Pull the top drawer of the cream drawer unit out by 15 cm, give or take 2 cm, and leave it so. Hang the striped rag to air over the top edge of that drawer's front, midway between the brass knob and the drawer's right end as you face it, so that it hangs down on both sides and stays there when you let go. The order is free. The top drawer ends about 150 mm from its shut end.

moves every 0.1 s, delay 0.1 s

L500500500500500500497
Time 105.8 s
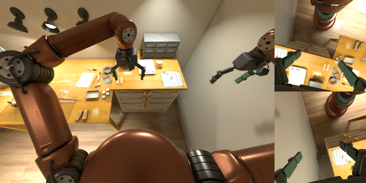C558 R629609334500600500400500498138e645570251 L489607339500600500400500498138e410556304

L506512503504500500500
L516531508509500500496
L525548513514500500500
L531557516517500500497e517507511
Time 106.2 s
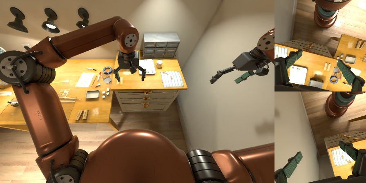C558 R629609335500600500400500498138e645570251 L492613341500600505400500498133e411556305

L533559517518500500500
L533560517518500500500
R499499499 L533560517518501500500
L533561517519501499495
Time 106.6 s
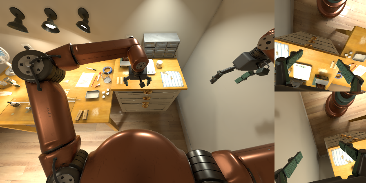C558 R629608334500600500400500498138e645570251 L502632346498597524400499497130e417559309

L533560517519501499500e540510514
L533560516519500499495
L533560516519500499500
L533560516519501499500
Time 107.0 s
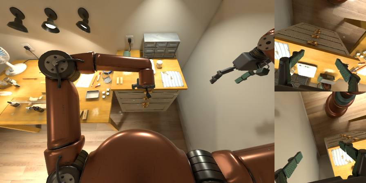C558 R629608334500600500400500498138e645570251 L512652352498590544400499497121e430563314

L530560515518501500500
L527559514516501500500
L523558512514500500500
L520557510512500499500
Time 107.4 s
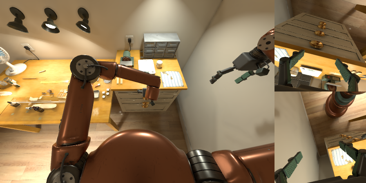C558 R629609334500600500400500498138e645570251 L522671357498580560400499498121e448570318

L516557508511500499500
L513556507510501499500
L509545505
L505528503
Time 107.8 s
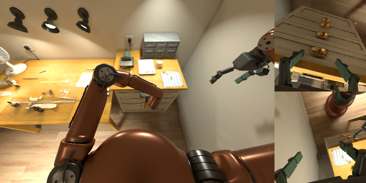C558 R629608334500600500400500498138e645570251 L527690360498573569400500498121e462583321

L502512502502500500500
hold
hold
hold
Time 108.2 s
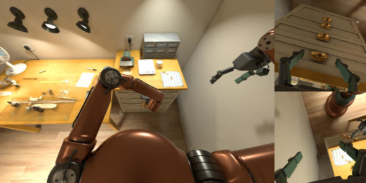C558 R629608334500600500400500498138e645570251 L528695361499571571400500498121e466589322

L499509513
L499517524
L499521530
L499517527
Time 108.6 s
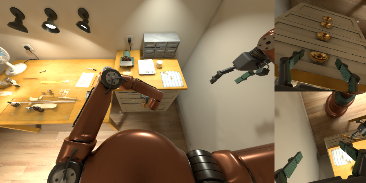C558 R629608334500600500400500498138e645570251 L528698365498571571400500498121e466591322

L499510518
L500504509
hold
L500500501500500500460
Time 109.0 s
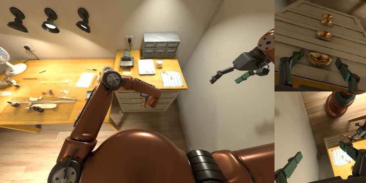C558 R629608334500600500400500498138e645570251 L528702371498571571400500498121e465595323

L500500500500500500460
L500500499500500500460
L500500499500500500460
L499499499500500500460
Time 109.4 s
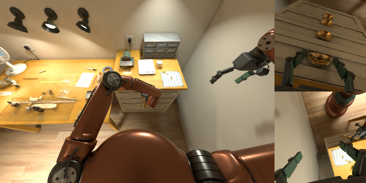C558 R629608334500600500400500498138e645570251 L528702371498571570400500498103e465596323

L499499500500500500460
L500499500500500500460
L500499500501500500490
L500499500501500500490
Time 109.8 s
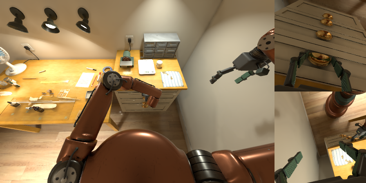C558 R629609334500600500400500498138e645570251 L528702371498571570400500498092e465595323

L500499500500500500490
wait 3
L500499490
L500499479
L500499462
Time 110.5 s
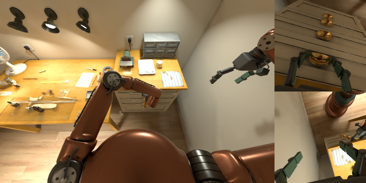C558 R629609334500600500400500498138e645570250 L528702371498571571400500498092e465595323

L501499447e514490494
L501499435
L501499435
L501499440
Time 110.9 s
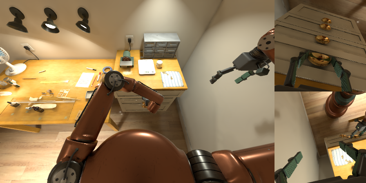C558 R629608334500600500400500498138e645570251 L528702358498570571400500498092e469593321

L501499444
L500499449
L500499457
L500499472
